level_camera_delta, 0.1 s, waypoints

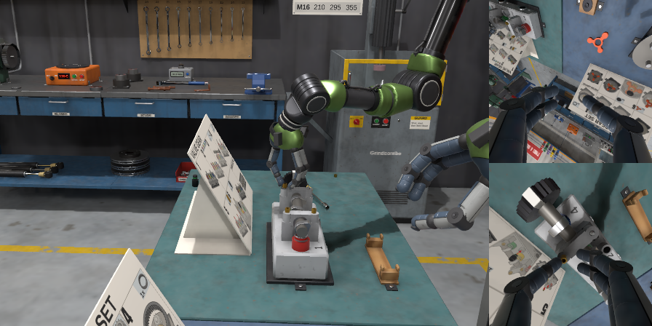R 114 419 1118, 6 100 -6, 78 -9 -62, 22, tips 0 -22 146, 12 17 147, -12 17 146. L 217 228 533, -60 72 36, -4 42 -91, 36, tips 0 27 145, 12 -26 146, -12 -26 146. Base. Camera 585, 0 32 95, 100 -1 0

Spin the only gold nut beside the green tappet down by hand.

R511502497501559499486t500505499i500500500m500500500 L501499501500500500499t500499499i500500500m500500500 B500500500
